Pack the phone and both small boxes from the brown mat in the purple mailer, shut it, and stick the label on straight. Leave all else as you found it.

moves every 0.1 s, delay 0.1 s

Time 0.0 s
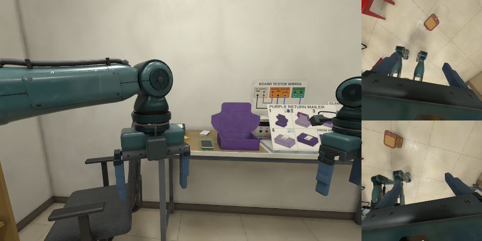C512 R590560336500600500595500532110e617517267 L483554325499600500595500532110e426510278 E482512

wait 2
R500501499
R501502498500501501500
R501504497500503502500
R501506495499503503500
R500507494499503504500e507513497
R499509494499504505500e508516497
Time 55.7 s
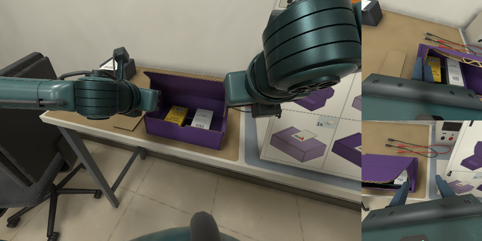C541 R535552325516575564598480499070e599500275 L477567353525551582595501470002e388532299 E507541

R502471489473480492500
R482475503477481494500
R465481517482483497500
R458489526486485498500
R460493530489486499500
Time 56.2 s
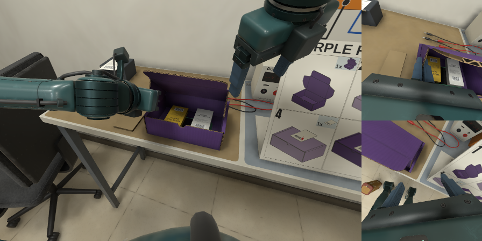C541 R532539323509595531589478541090e595497277 L477567353525551582595501470002e389532299 E507541

R462495530491486499500e455502526
R464496529491487500500e454503522
R470497524493489500500
R479498518495492500500
R489498509
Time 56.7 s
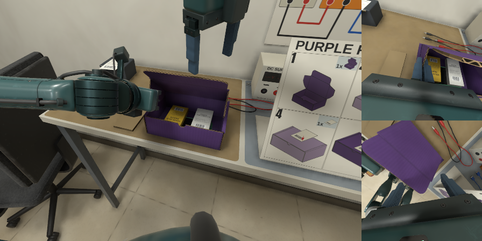C541 R514536336505599516577486563090e572499290 L477567353525551582595501470002e389532299 E507541

R496500504
R500500501
hold
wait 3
R500499500
hold
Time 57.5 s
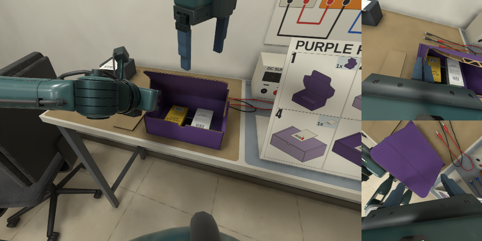C541 R510535340504599514573488567090e568499291 L477567353525551582595501470002e389532299 E507541

hold
hold
R501508503
R502515505
R501516502
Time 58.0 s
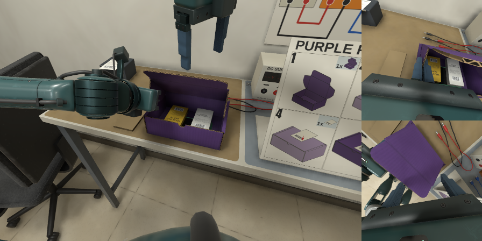C541 R510536340504599514573488567090e568499292 L477567353525551582595501470002e389532299 E507541

R499512498
R499508498
R500505500500500499500
hold
hold
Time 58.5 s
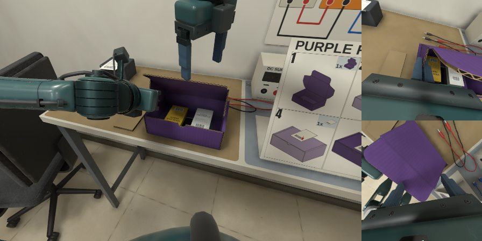C541 R510541340504599513573488567091e570502293 L477567353525550583595502470002e389532299 E507541

L498501500498499500540
L497499499497499500540
L497493494498500500540
L495487488499500500540
L486482486496499501540
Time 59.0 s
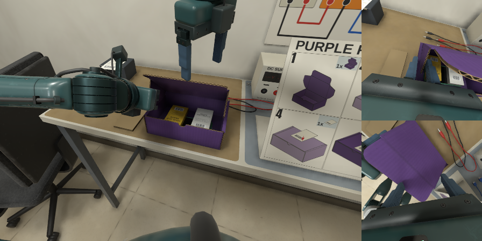C541 R510541340504599513573488567091e570502293 L476566352525552582596501470025e388531298 E507541

L476482490491499503540
L461487500484499505540e477490471
L452494511478500506540e481493473
L462501527474500506540e498492495
L479507540472500507534e521488522
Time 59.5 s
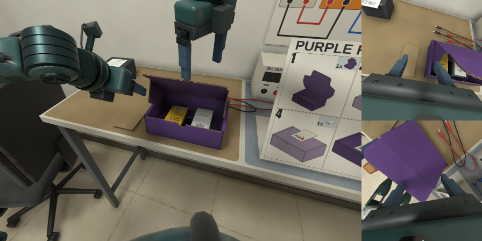C541 R510541340504599513573488567091e570502293 L460559350520570569596501472070e379527287 E507541

L501512548474500507500e541486541
L516514549478500507500
L530516547482500506500
L541516542485500505500
L548515532487500505500
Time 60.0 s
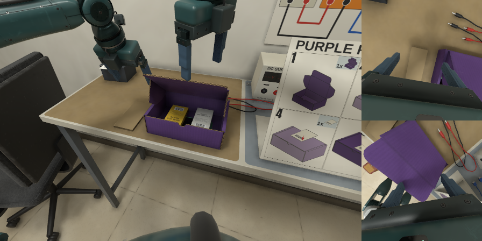C541 R510541340504599513573488567091e570502293 L459564370511593535596499471104e400522305 E507541

L554514521489500504500
L555513505491500503500e566503517
L554513493492500503500
L549514486492500504500
L543519485491500503500
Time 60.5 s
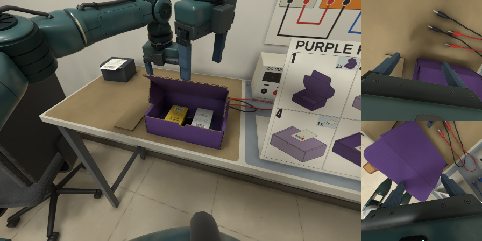C541 R510541340504599513573488567091e570502293 L487572380504599512596499471104e436524318 E507541

L527522489492500502500
L510523493494500502500
L500515497
L500506499499500501500
L500501500
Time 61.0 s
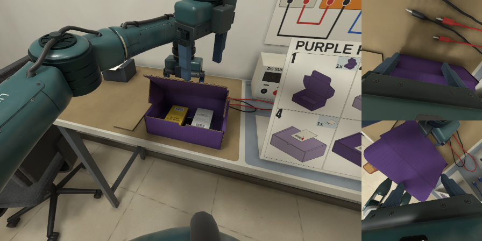C541 R510541340504599513573488567091e570502293 L499582375500600499596500472104e450530318 E507541

hold
hold
R500501500506500498500 L500500500
R499500499512500496500 L500499498
R499500497517500495500e506486489 L500499497
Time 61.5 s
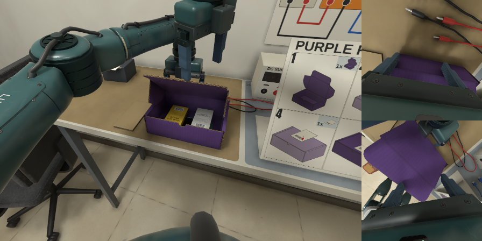C541 R510541340504599513573488567091e570501292 L499582375500600499596500472104e450530318 E507541

R499500496518500494500 L499499497501500499500
R499502495519500494500
R498505494519500494500
R498507493519500494500
R499509494517501494500
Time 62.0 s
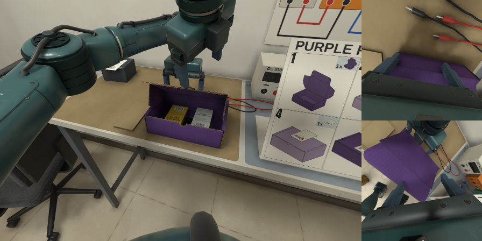C541 R509541337513590542571462560091e572495287 L499582374501600500596500472104e448530319 E507541

R500514496513501496500
R500521498508501497500e495498499
R501525501505501498500e494502503
R502526504e495505506
R503526507e496507508 L501501497
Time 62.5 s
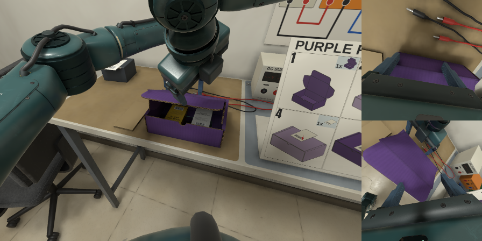C541 R508547332518579559567447551091e571492285 L498581375501600501596499472104e448530319 E507541

R503526508501502499500e496509508
R503524509497501500500e499511509
R503522510493501502500
R504521512490501503500
R504520514487501504500
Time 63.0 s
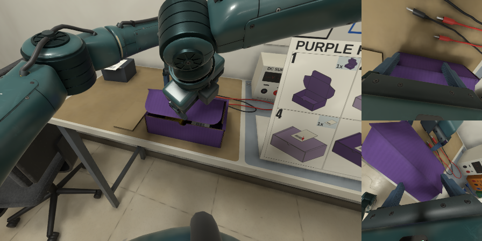C541 R509560335517581555568450553091e571497290 L499581374501600501596499473104e448529318 E507541

R505518516485500504500
R505516516485500504500
R505513516486501504500
R505512516486501504500
R504511512489500503500
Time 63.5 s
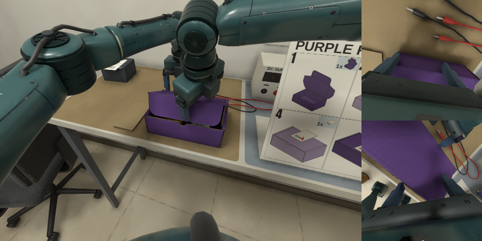C541 R511569341510594532571470563091e574508295 L498581374501600501596499472104e448529318 E507541

R502512506493500502500
R499513498496501502500
R498513493496501502500
R498510492
R499506495
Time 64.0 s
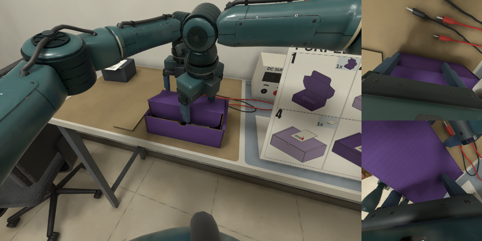C541 R511573343507597521572480566092e574513297 L499581374501600501596499472104e448530319 E507541

hold
hold
hold
hold
L500500499
hold
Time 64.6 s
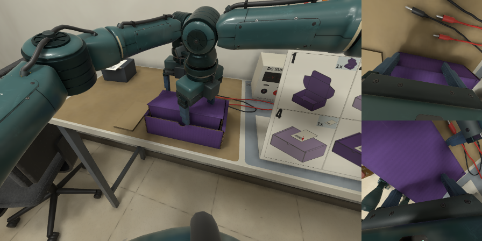C541 R511574342507598521572481567092e574513297 L499582374501600500596500472104e448530318 E507541

hold
hold
R499503498498501502518 L493494508503501499460
R499504497e500498499 L483488516507501498460
R499504496e500499499 L468481520510500497460e466486498
R499503496 L459478518510498495460e453486495
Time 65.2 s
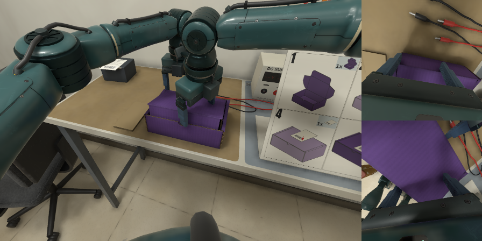C541 R511574341507598520572482567105e574512297 L495579377502600505596500471091e444528319 E507541

R498503496499500501500 L455474514506494488460e446491493
R498505496 L455471511502489481460e444497490
R498511496500500500500 L457470509499486476468e447503488
R499516497 L459471508498485475500e452506486
R499516498 L459476508498485474500e455510484
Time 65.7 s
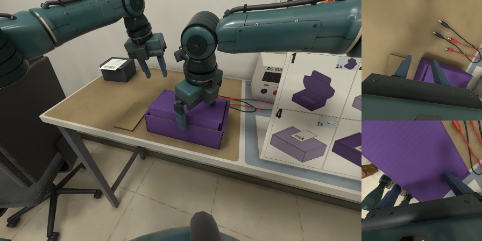C541 R510575340506598520572482567110e574512297 L476567383520597516597483481051e418525314 E507541

R499512499 L459481509500485474500e455515481
R499509499 L457489509501485474500e455518477
R499510499 L456496509503485474500
R499509498 L456501509504484475500
R499505498 L454503511505484475500
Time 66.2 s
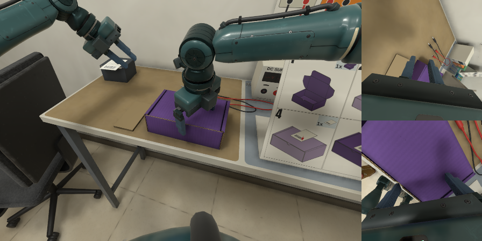C541 R510579340508597522572479566110e573513298 L452557388559575528577437507032e394533304 E507541

R499496498496500503500 L455506515505484475500
R499486498495500503500 L456509519505484475500
R500475501495500503500 L456513525505484476500
R500468505494500502500 L456516529506485477500
R501468514493500502500 L459518531506486478500
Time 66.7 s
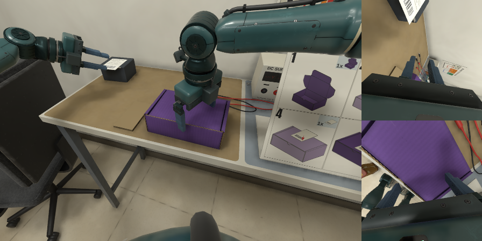C541 R510576339506598518572483567110e574512297 L430560394573545551542411517032e382547292 E507541

R501469522493500502500 L461518531505486479500e517535510
R502470528492500503500 L472519525503489484500e520530513
R502472528492500503500 L485520518502493490500e520522513
R502478523494500502500 L495512510e513511508
R501484517496500501500 L499505503500499499500
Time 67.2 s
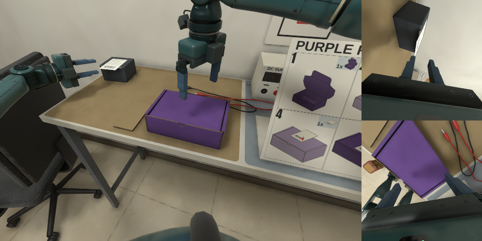C541 R511559349502600506573495568110e566512299 L412570408570515570506401515032e389561297 E507541

R500491509
hold
R500500501
R500500501500500500500
hold
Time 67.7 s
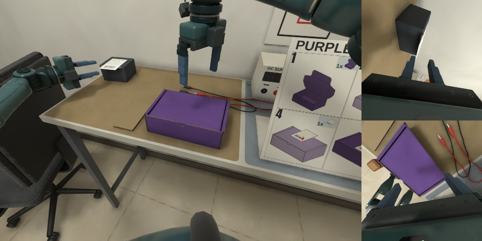C541 R511553355500600500573499569110e560512299 L411572410569513571503401514032e391562298 E507541

hold
R500501500500500500460 L504506505501500500494
R501501500500500500460 L507512510
R501500500500500500460 L511512514
R500500500500500500460 L512506514500500499500
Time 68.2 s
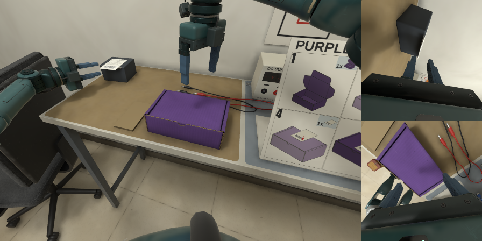C541 R511553355500600500573500569099e560512300 L412573411569512571503401514028e394563301 E507541

R499500500500500500460 L513503513
R500500500500500500460 L511502512500500500500
R500500500500500500460 L507501508
R500500500500500500460
R500500500500500500460
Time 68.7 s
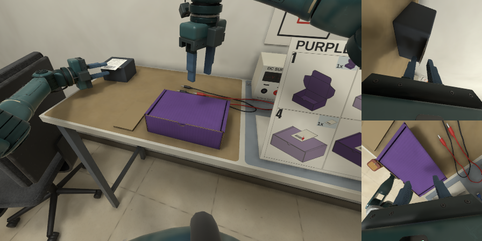C541 R511553355500600500573500569050e560512299 L418576418570511571503401513026e405560309 E507541

R500500500500500500460
hold
L500500500500500500474
hold
hold
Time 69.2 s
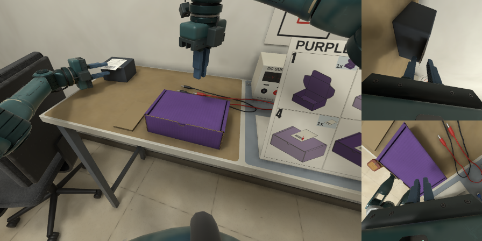C541 R511553355500600500573500569005e560512300 L418576418569512571503401513025e405560309 E507541

hold
hold
hold
hold
hold
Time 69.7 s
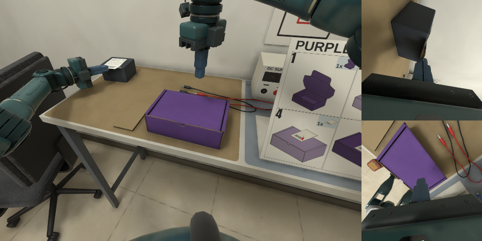C541 R511553355500600500573500569000e560512300 L418576418569511571503401513000e405560309 E507541

hold
hold
L500500500
L500495500
L500489500
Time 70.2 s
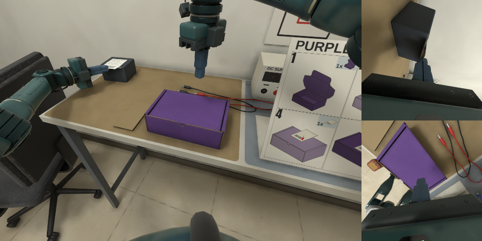C541 R511553355500600500573500569000e560512300 L418575418569511571503401513000e405560309 E507541

L500484500
L500481500
L500477500
L501474500
L501473498
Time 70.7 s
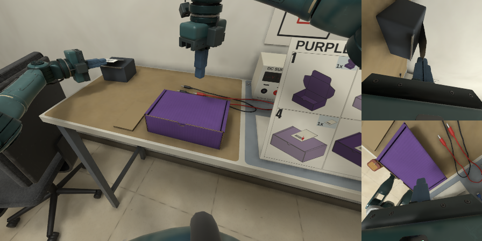C541 R511553355500600500573500569000e560512299 L418567418569512571503401513000e401558307 E507541

L501477492
L504486481499501500500
L506495470
L508499463499501500500
L512500454499502500500
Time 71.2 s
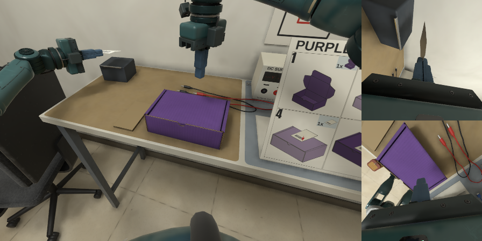C541 R511553355500600500573500569000e560512299 L420558411569513571503401514000e390558298 E507541

L519500449499503500500
L527500449499503500500
L534501454
L541501460499502500500
L546501465499503500500
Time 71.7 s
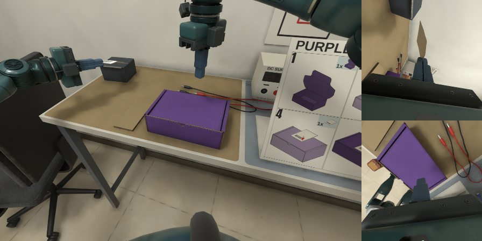C541 R511553355500600500573500569000e560512300 L431558387571514569504401516000e373558277 E507541

L549501469499503500500
L547501472499502500500
L542501476
L537501480499501500500
L533501483499502500500
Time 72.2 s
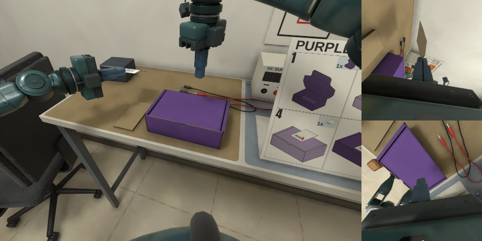C541 R511553355500600500573500569000e560512300 L454558372573515567505402517000e371553274 E507541

L529501484499502500500
L525502486499502500500
L523502487
L522502487499501500500
L531503483499501500500
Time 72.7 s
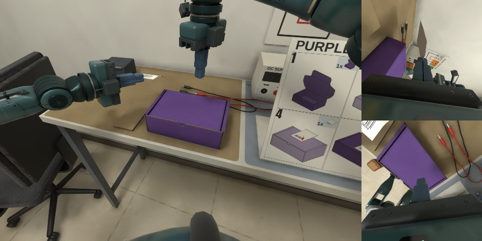C541 R511553355500600500573500569000e560512300 L467559365574516565505402518000e372551278 E507541

L542504478499501501500
L549504474499501501500
L550503473499501500500
L549503473499502500500
L547503474
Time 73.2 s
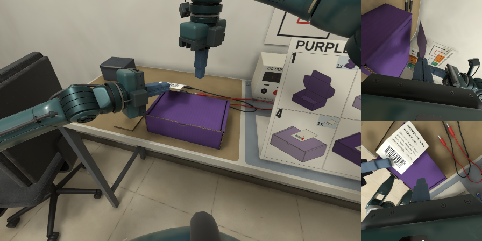C541 R511553355500600500573500569000e560512299 L490560353575517564506402519000e382566287 E507541

L540503478e533522520
L530502483500501500500
L517501491
hold
L501501499
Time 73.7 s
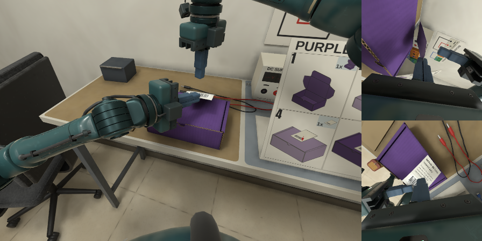C541 R511554355500600500573500569000e560512300 L508562343576517563506402520000e397577296 E507541

hold
hold
R501506502500501500500 L497501499500500501500
R503514505500502500500 L493504497
R504520507500503500500 L491507495500499500500
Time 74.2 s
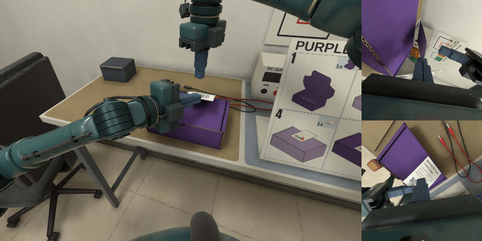C541 R511554355500600500573500568000e560512300 L507562343576518563507402520000e396577296 E507541

R504522506 L491510495500499500500
R502524505e503508502 L494512496
R502525504 L497515496
R501525503 L498516496
R500523501500501501500 L499514496
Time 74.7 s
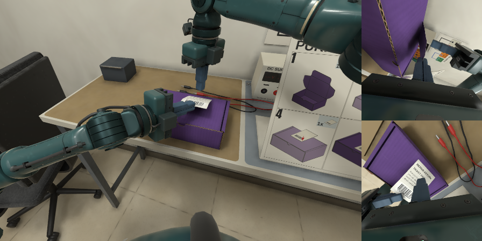C541 R513566358501600500575500567000e562517301 L504567340575518563507402520000e393579291 E507541

R500520500 L499509497
R500517500 L500505498
R500514500 L500502499
R500513500
R500509500
